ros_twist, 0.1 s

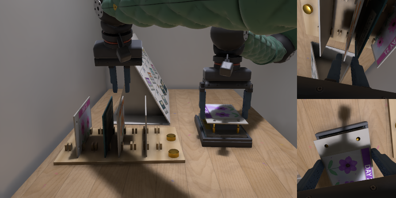R 580 -39 869, 0 0 -100, 100 0 0, 99. L 847 -29 942, 3 -34 -94, 100 8 0, 20. Base. Camera 732 635 1092, 6 -96 -26, -100 -6 -1

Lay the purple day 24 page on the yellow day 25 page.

right_twist: {linear: {x: -0.003, y: -0.009, z: -0.007}, angular: {x: 0.00, y: 0.00, z: 0.00}}
right_gripper: {position: 0.085}
left_twist: {linear: {x: 0.001, y: -0.002, z: -0.073}, angular: {x: 0.00, y: 0.00, z: 0.00}}
left_gripper: {position: 0.020}
cmd_vel: {linear: {x: 0.000, y: 0.000}, angular: {z: 0.00}}
